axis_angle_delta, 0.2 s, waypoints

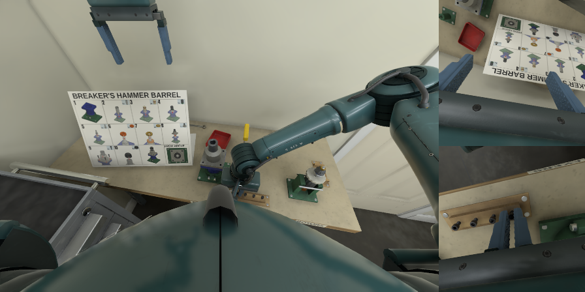R 323 -62 36, 1 0 -100, 16 99 0, 8. L 499 185 407, 0 0 -100, 0 100 0, 110. Base. Head 0 50. Camera 106 0 546, 64 0 -77, 0 -100 0

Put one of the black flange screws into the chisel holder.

right position: 0.0 0.0 2.5; rotation: 0.00 0.00 -1.00 1.5; gripper: 0.0
head: -0.1 -0.1
